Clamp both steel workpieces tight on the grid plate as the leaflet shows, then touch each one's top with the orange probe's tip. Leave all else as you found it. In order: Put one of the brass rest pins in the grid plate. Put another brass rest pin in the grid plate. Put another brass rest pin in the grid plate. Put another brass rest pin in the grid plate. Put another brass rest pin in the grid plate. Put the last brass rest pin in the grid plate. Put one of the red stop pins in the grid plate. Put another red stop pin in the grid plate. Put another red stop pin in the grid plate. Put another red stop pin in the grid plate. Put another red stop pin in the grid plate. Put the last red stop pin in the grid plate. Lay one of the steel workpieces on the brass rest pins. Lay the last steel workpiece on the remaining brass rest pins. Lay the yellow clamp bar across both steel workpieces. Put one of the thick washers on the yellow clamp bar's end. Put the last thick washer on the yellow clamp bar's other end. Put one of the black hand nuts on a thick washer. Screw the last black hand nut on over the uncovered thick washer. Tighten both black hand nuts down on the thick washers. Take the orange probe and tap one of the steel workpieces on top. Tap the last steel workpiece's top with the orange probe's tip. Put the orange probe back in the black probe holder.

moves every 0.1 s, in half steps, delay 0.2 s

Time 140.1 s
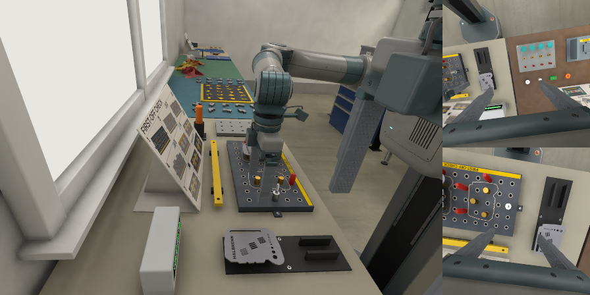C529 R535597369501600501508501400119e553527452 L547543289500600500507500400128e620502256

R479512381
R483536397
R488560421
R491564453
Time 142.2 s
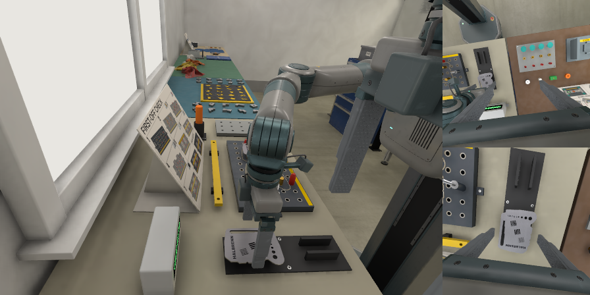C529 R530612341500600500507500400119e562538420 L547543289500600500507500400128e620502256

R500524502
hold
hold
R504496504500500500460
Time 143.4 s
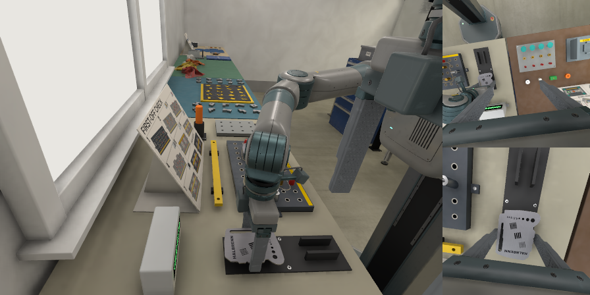C529 R530618341500600500507500400099e562541420 L547543289500600500507500400128e620502256

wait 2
R502480502
R502460504
R503428510
R508406519
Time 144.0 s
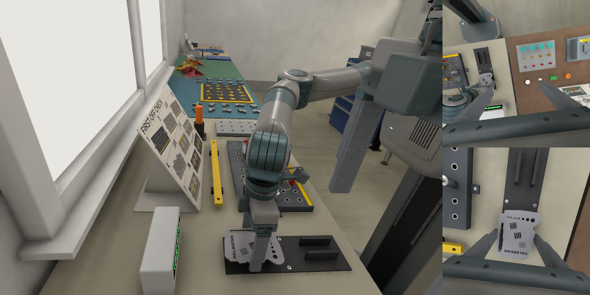C529 R530616341500600500507500400099e562539420 L546544289500600500507500400128e620502256

R517402544
R526418574500500498500
R533446599
R536470615
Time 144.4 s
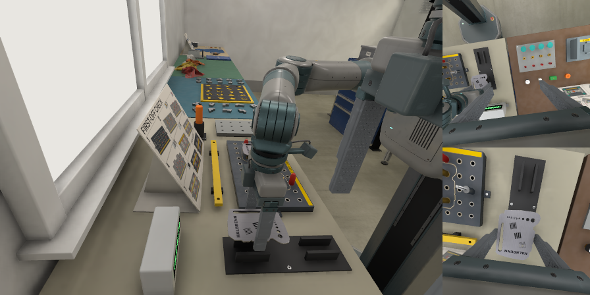C529 R532600347499600500507500400099e558530429 L547543289500600500507500400128e620502256

R539488621
R541494620e481492623
R541496620e488490618
R543496620
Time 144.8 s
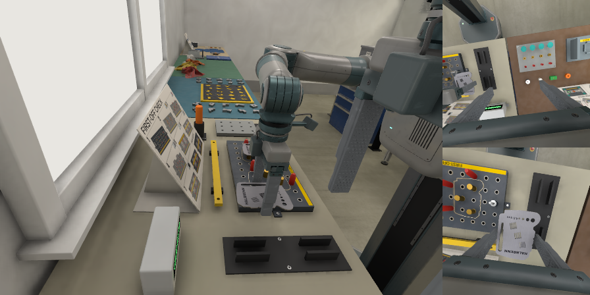C529 R538597368499600500507500400099e553526452 L546543289500600500507500400128e620502256

R541498622
R541498622
R541502622
R541508618
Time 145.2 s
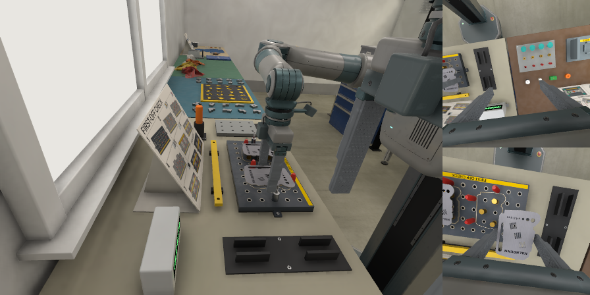C529 R545597389499600500507500400099e553525474 L547543289500600500507500400128e620502256

R535530603
R529550583
R520556552
R509546525
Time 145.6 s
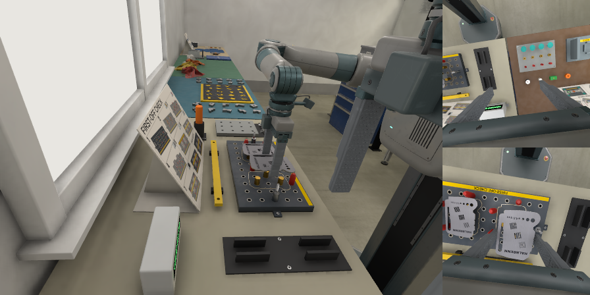C529 R551602407500600500507500400099e555528492 L547543289500600500507500400128e620502256

R505526508
hold
hold
hold
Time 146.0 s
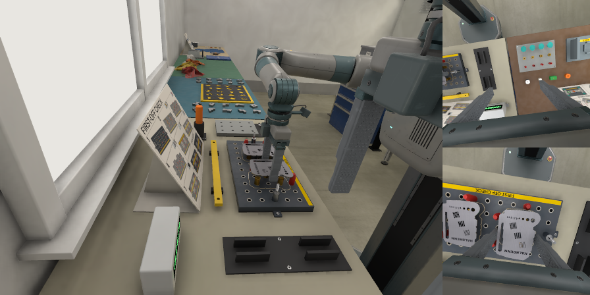C529 R551608410500600500507500400099e556532494 L546544289500600500507500400128e620502256

hold
R502502504e500496502
R505508506
R505514506
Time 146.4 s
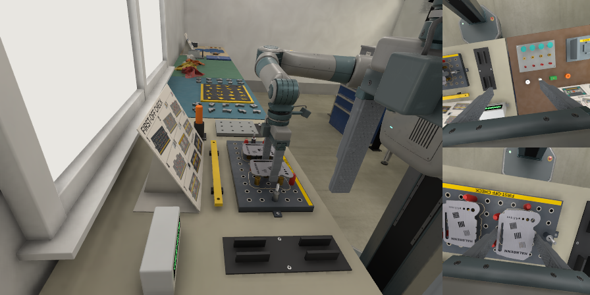C529 R552609410500600500507500400099e556532495 L547543289500600500507500400128e620502256

R502516504
R502516502
R502514502
R502510502
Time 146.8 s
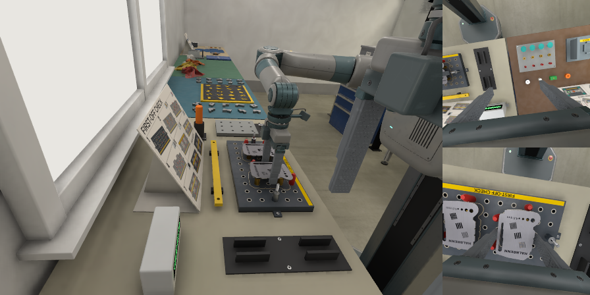C529 R552612411500600500507500400099e556533495 L547543289500600500507500400128e620502256

R504506504
R502502504
R502500504
R502498502
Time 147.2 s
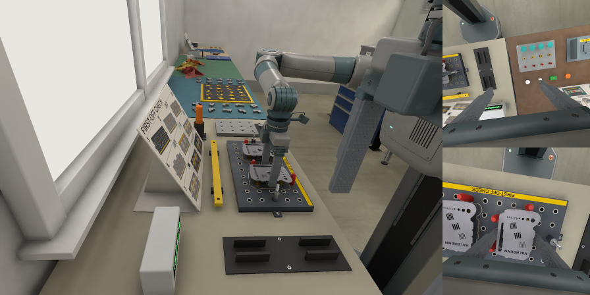C529 R552614411500600500507500400099e556535495 L547543289500600500507500400128e620502256

R502498502
hold
hold
R502496502
